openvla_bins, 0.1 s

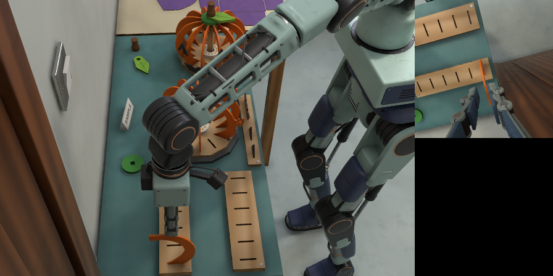R -70 162 991, -5 65 76, 7 76 -65, 20. Base. Camera 1848, 1 -65 -76

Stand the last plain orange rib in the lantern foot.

128 128 128 128 128 128 37 128 128 128
